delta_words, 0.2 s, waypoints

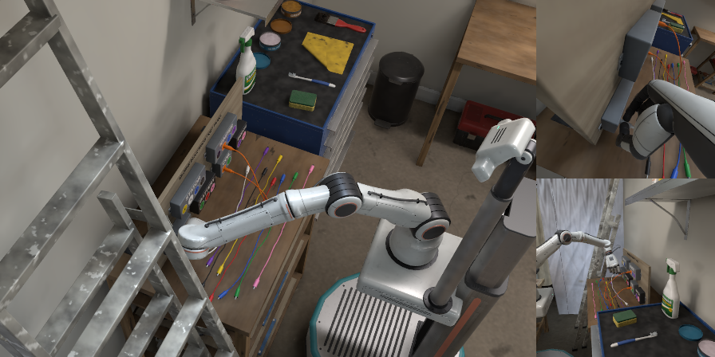R -184 1664 997, -36 93 -2, 39 17 91, 0, tips 26 52 155, 26 76 157, 10 64 89, -14 61 79, -31 60 72. Base. Camera 1737, 4 79 61, 100 -5 0

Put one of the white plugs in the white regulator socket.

R left 7 up 1 away 4 tipaway 0t506530480i506474483m500500500r500500500l501500500 B500500500
